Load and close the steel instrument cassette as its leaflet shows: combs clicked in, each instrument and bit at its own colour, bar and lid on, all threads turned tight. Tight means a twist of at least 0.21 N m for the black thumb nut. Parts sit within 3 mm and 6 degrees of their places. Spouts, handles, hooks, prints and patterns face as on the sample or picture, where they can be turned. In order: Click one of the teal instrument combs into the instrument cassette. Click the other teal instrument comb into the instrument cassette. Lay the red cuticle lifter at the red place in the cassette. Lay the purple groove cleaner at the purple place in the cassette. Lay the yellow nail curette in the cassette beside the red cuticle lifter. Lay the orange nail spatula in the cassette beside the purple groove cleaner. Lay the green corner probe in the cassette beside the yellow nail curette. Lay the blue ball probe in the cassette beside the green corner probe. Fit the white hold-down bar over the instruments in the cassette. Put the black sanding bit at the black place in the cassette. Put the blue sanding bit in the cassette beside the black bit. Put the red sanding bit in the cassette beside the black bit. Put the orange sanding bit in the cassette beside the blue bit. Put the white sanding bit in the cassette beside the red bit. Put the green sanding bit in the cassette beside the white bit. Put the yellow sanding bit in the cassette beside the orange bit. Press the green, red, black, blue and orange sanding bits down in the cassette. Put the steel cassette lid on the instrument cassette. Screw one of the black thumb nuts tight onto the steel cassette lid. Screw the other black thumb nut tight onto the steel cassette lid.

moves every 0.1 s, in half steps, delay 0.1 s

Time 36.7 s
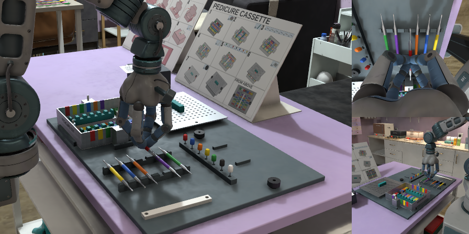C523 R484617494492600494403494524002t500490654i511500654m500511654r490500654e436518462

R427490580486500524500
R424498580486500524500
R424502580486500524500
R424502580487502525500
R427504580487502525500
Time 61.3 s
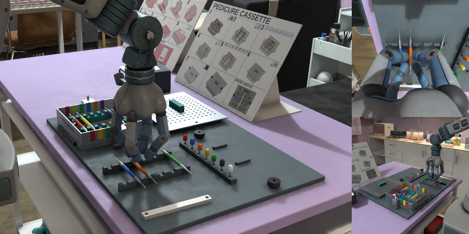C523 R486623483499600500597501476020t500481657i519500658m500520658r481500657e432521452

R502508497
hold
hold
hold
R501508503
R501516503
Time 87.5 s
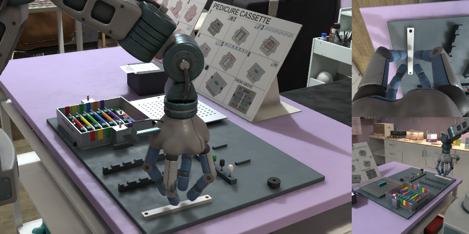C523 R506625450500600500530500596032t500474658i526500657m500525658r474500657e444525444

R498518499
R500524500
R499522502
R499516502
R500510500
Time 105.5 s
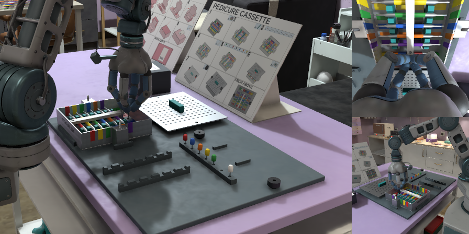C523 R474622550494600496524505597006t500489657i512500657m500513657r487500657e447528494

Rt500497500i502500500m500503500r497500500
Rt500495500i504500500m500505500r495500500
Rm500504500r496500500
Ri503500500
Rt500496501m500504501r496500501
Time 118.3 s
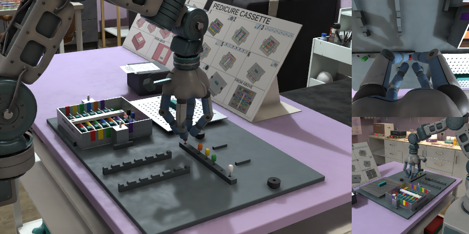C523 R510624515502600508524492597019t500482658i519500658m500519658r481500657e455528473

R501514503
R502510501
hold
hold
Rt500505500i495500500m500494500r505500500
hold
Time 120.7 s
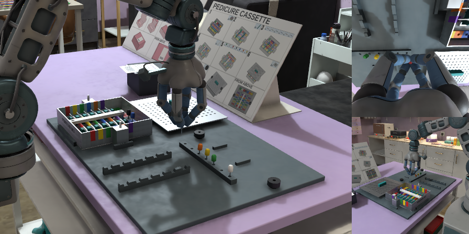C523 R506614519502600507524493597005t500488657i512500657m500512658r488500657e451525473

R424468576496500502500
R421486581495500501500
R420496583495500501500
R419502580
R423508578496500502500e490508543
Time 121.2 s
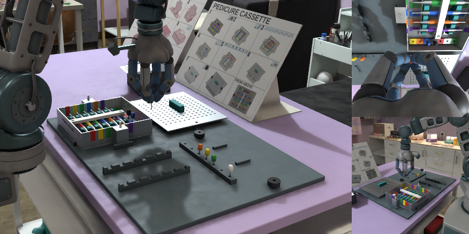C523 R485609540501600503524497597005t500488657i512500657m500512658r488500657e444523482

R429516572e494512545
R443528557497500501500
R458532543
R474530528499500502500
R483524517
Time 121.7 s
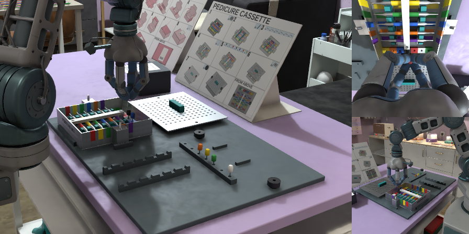C523 R471616554501600500525500597005t500488657i512500657m500512658r488500657e443525492

R492516509
R495510504
hold
hold
hold
R500508500t500512494i481500488m500479488r520500488
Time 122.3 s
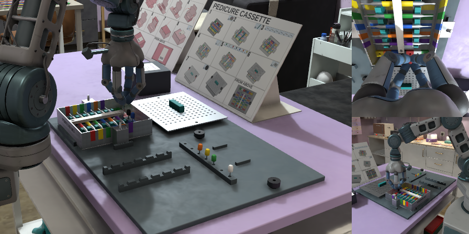C523 R470618555500600500524500597005t500488657i512500657m500512658r488500657e443526494

R500514500t500510495i483500490m500482490r517500490
R500518500t500508496i486500492m500484491r515500491
R501516498t500508496i487500492m500486492r513500492
R501512498t500507497i488500493m500487493r512500493
R500508500t500505498i491500495m500490495r509500495
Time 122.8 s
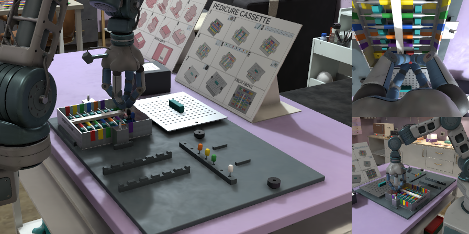C523 R470622555500600500524500597005t500488657i512500657m500512658r488500657e444527495

Rt500502499i497500498m500497498r503500498
R500502500t500499500i501500500m500501500r499500500
Rt500497500i503500500m500503500r497500500
Rt500496500i504500500m500504500r496500500
Rt500496500
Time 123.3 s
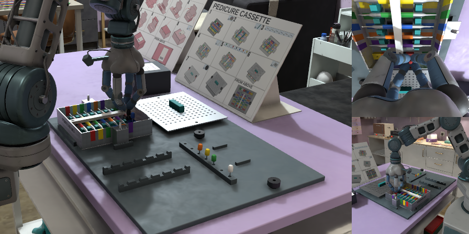C523 R470623555500600500524499597009t500486657i515500657m500514658r485500657e444527495

Rm500503500
Rt500496501
Rt500495502m500503501r497500501
Rm500503501
Rt500494502
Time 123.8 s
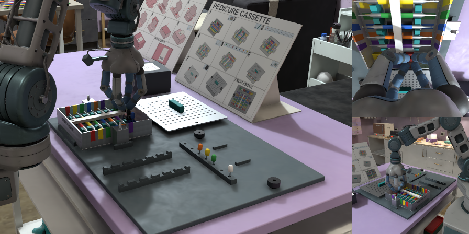C523 R470623555500600500524499597012t500485656i517500657m500516657r484500657e444527495

Rm500504501r497500501
Rt500494502r496500501
Rt500494502
R501496498t500493503
R501488498m500504502
R505478496
R507472492
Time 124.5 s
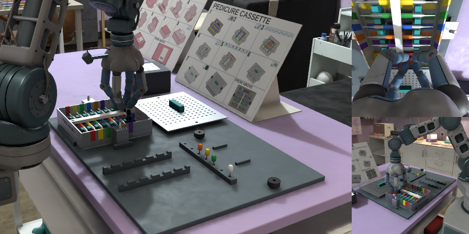C523 R470620555500600500524500597021t500479658i517500657m500519658r481500657e444526494

R516474484t500501500i501500500m500501500r500500501
R530482469t500503499m500499499r501500500
R548490452
R563494438t500502499
R571496428
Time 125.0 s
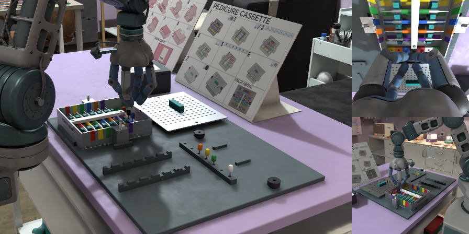C523 R480616545500600501524499597019t500481658i518500657m500519658r481500658e445525487

R574500423
R577500422
R576500424e522512467
R576500424
R576500424
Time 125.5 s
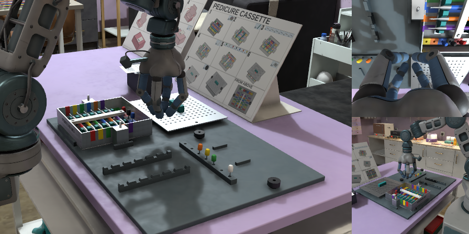C523 R500616525500600501524499597019t500481658i518500657m500519658r481500658e451526478

R574500428498500499500
R568502433
R558504439
R547508449
R536508463
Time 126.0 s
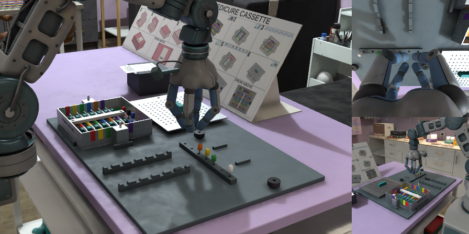C523 R517617508500600500524500597019t500481658i518500657m500519658r481500658e458529473

R525510478
R515508486500500500500
R509508493
hold
R500502500
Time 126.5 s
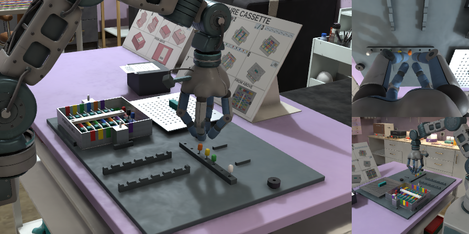C523 R521619504500600500524500597019t500481658i518500657m500519658r481500658e461530472

hold
hold
hold
R496510495501500505500
R493520489503500511500
R495528490504500509500
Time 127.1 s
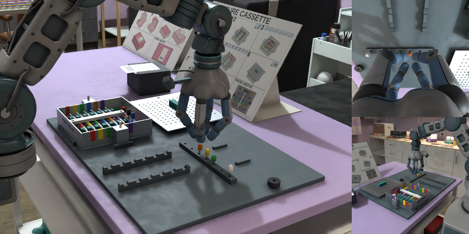C523 R520621503496600501524500597019t500481658i518500657m500519658r481500658e462531472

R496528495503500507500
R496522500
R497514501
hold
R500502500
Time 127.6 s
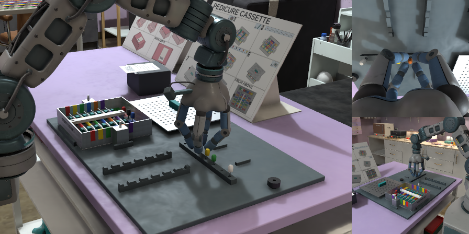C523 R519626503493600502524499597019t500481658i518500657m500519658r481500658e464533471

hold
Rt500505500i495500500m500494500r506500500
hold
Rt500505500i495500500m500494500r506500500
Rt500505500i495500500m500494500r506500500
Rt500501499i499500499m500498499r502500499
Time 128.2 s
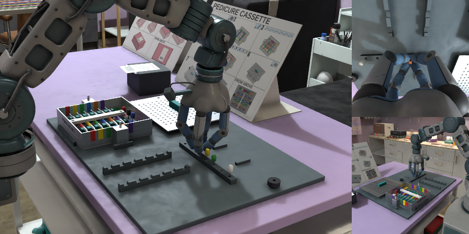C523 R519626503493600502524499597008t500487658i514500658m500513659r487500659e464533471

Rt500506496i491500495m500490494r510500494
Rt500511493i482500490m500482489r518500489
Rt500515491i478500486m500477485r523500485
Rt500514492m500478486r522500486
Ri479500487
hold
Rt500513493
hold
R500498500
R500488500
R500476500
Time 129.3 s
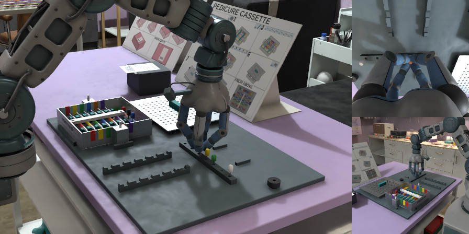C523 R519626503493600502524499597005t500488656i512500657m500512657r488500657e464532471

R493456508
R479442520
R457442540499500497500
R437454558499500495500e451478508
R426472570
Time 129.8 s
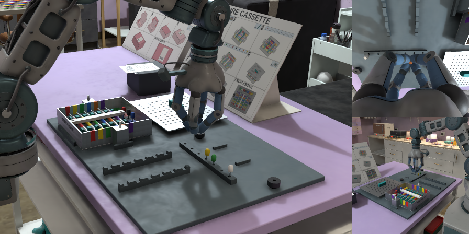C523 R513613509495600502524499597005t500488656i512500657m500512657r488500657e456527472

R419486573499500497500
R420496575500500496500
R420502575499500495500
R423508570
R430514566499500497500
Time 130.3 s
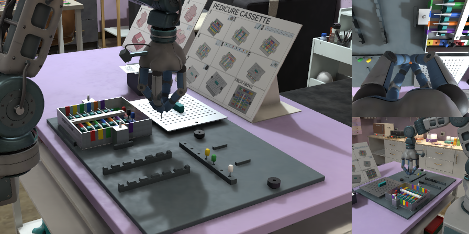C523 R492611528500600501524499597005t500488656i512500657m500512657r488500657e446523477

R443520552
R456526539499500497500
R473526526
R484522516
R490516508
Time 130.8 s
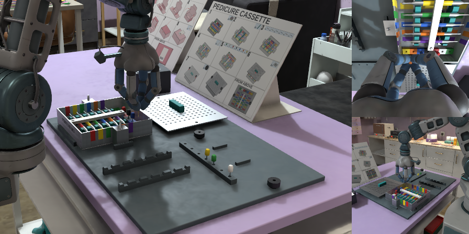C523 R480617539502600500524499597005t500488656i512500657m500512657r488500657e443523483

R495510504
hold
hold
hold
R500508500t500510495i482500490m500482489r518500489
R500516500t500508496i485500491m500484491r515500491
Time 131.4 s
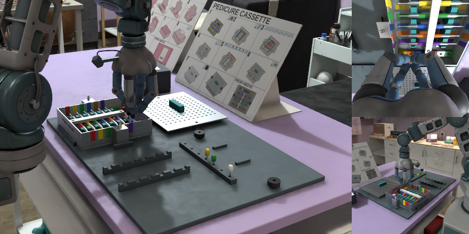C523 R479619540502600501524499597005t500488656i512500657m500512657r488500657e444524484

R500518500t500507496i487500492m500486492r514500492
R502514501t500506497i488500493m500488493r512500493
R500512500i489500494m500489494r511500494
R500510500t500504498i492500496m500492496r508500496
Rt500501500i497500499m500497499r503500499
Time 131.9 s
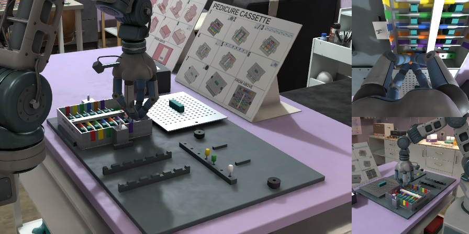C523 R479623540502600500524499597006t500487657i513500657m500512657r488500657e445524485

Rt500499500i501500500m500501500r499500500
R500500500t500497500i503500500m500503500r497500500
hold
hold
Rm500502500r498500500
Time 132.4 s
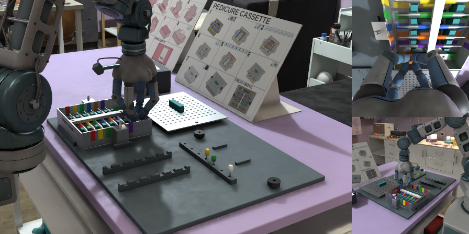C523 R479623540502600500524499597011t500484657i515500657m500514657r485500657e445524485

hold
Rm500502500
Rm500502500r498500500
hold
Rm500502501
hold
Rm500502501r498500501
R500494500
R500484500
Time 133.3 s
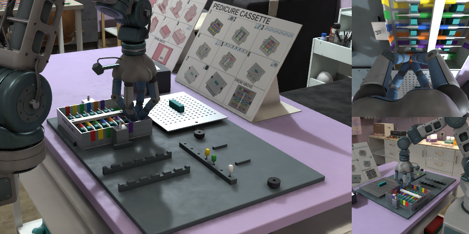C523 R479623540502600501524499597013t500484657i516500657m500516657r484500657e444524485

R505474496m500502501r498500501
R509470489t500499500i501500500m500501500r499500500
R523474474t500498500i502500500m500501500r499500500
R542482453m500501500
R561490437i502500500
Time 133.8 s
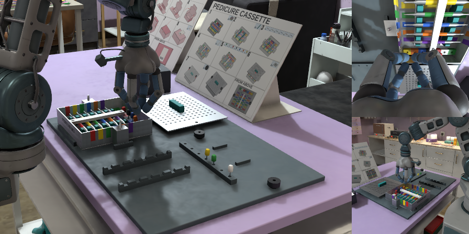C523 R484616534502600501524499597017t500482657i517500657m500518657r482500657e444523480

R572496422
R578498416e521508466
R579500415e525516466
R580500413500500500500
R579500415
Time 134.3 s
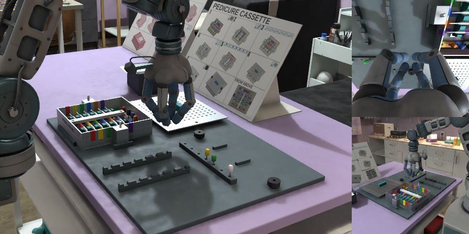C523 R504616513501600501524499597017t500482657i518500657m500518658r482500657e450525471

R579500415
R579500415497500501500
R578500416
R576502420
R568504426
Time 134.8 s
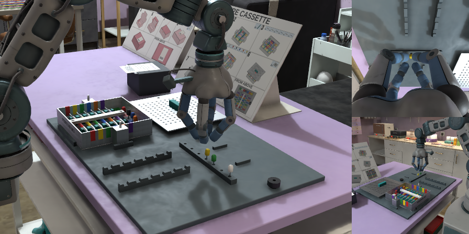C523 R525616490500600500524500597017t500482657i519500657m500518658r482500657e461530466

R556506438
R543508456500500500500
R530510469
R519510481
R511508490
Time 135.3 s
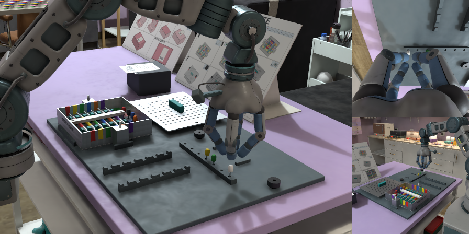C523 R536618479499600500524500597017t500482657i519500657m500518658r482500657e468534463

R505506496
hold
hold
hold
R493510500493500500500
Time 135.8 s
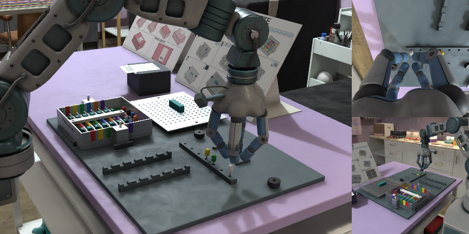C523 R536619478500600500524500597017t500482657i519500657m500518658r482500657e469535463

R487520502488500500500
R487526502490500501500
R491528499493500500500
R497524498
R500514500
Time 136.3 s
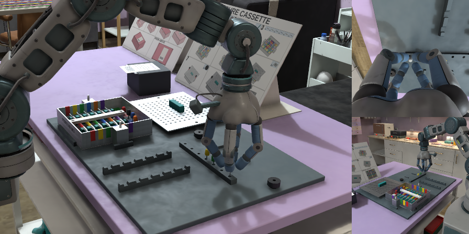C523 R534625478499600493524507597017t500482657i519500657m500518658r482500657e469535466

R500506500
hold
hold
Rt500504500i496500500m500495500r505500500
hold
Rt500504500i496500500m500495500r505500500
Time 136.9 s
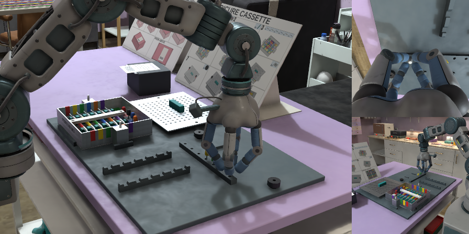C523 R534626478499600493524507597013t500484657i517500657m500516658r484500657e469536466

Rt500504500i496500500m500495500r505500500
Rt500504500i496500500m500497500r505500500
Rt500501500i499500500m500498499r502500499
Rt500505497i491500495m500489494r510500494
Rt500511493i483500489m500481488r518500488
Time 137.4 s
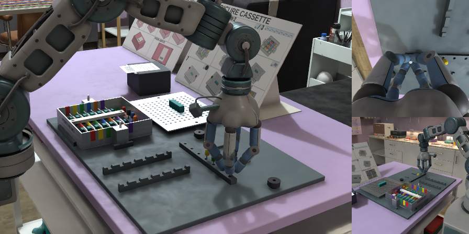C523 R534626478499600493524507597007t500487658i514500658m500513658r488500658e469536466

Rt500514491i478500486m500477485r523500485
Ri479500487m500478486r522500486
Ri480500488r521500487
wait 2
R500488500e498504496
R498474503
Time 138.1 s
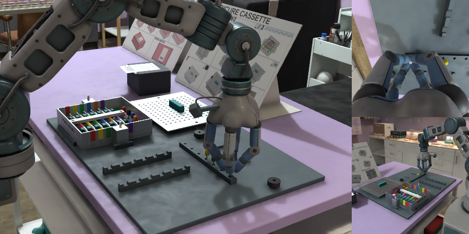C523 R534626478499600493524507597005t500488656i512500657m500512657r489500657e469536466

R491452511
R482436526
R462432547502500501500
R445442565
R434464579502500501500
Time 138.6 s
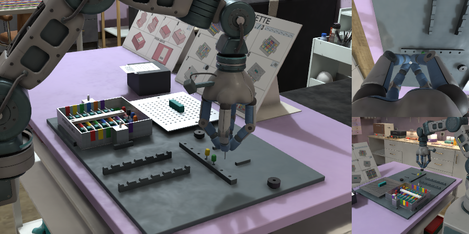C523 R528612485500600494524506597005t500488656i512500657m500512657r489500657e461529468

R429484588503500499500
R428494590
R428498590503500499500
R428500590
R426500588503500502500e474494520
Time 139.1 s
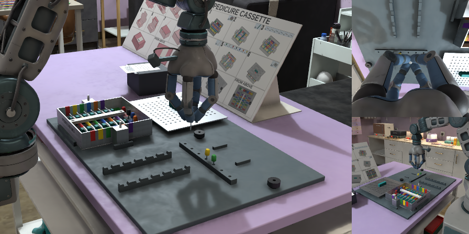C523 R510608508501600495524504597005t500488656i512500657m500512657r489500657e450524473

R426500588504500500500e477498519
R427500587
R429500588504500500500
R428500590
R428500590
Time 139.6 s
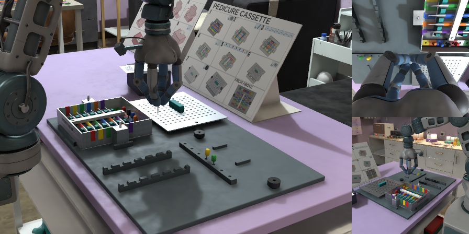C523 R490608532501600498524502597005t500488656i512500657m500512657r489500657e445523480

R428502590503500499500
R430510586
R435516578504500500500
R448526564
R461534549
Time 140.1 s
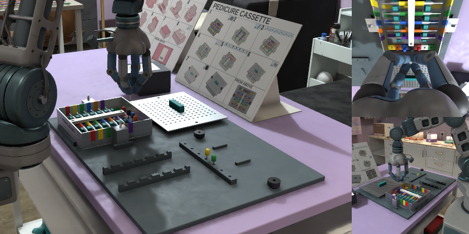C523 R472611554502600500525499597005t500488656i512500657m500512657r489500657e442524492

R474536531
R485530517
R494520506e501514505
R499512502e500508500
R501506498e501504498
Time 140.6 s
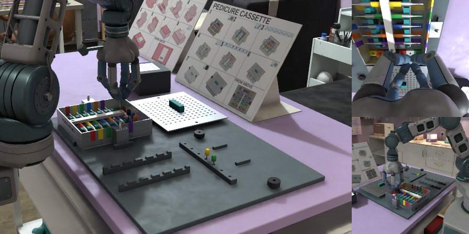C523 R467618560502600500525499597005t500488656i512500657m500512657r489500657e442527497

hold
hold
hold
hold
R500508500t500510495i483500490m500482489r518500489
R500514500t500508496i486500491m500485491r515500491
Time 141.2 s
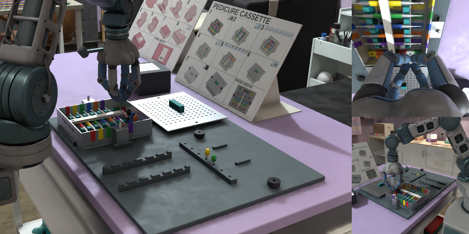C523 R467619560502600501524499597005t500488656i512500657m500512657r489500657e443527497

R500518500t500507497i487500493m500486493r513500493
R500514500t500506497i489500494m500488493r512500493
R501512498m500489494r511500494
R502510501t500504498i492500496m500492496r508500496
R500506500t500501500i497500499m500497499r503500499
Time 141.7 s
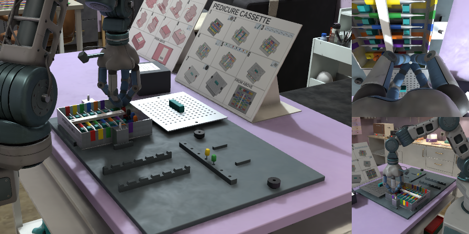C523 R467623560502600501524499597006t500487657i513500657m500512657r488500657e443528498

Rt500499500i501500500m500501500r499500500
Rt500497500i503500500m500503500r497500500
Rt500497499i503500499m500503499r497500499
hold
Rt500499500i501500500m500502500
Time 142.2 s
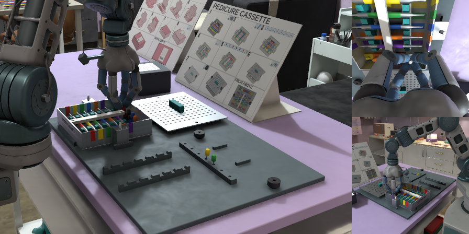C523 R467623560502600501524499597012t500484657i516500657m500515657r485500657e443528498

hold
hold
Ri499500500m500502501
hold
Rm500503501
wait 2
R502490501
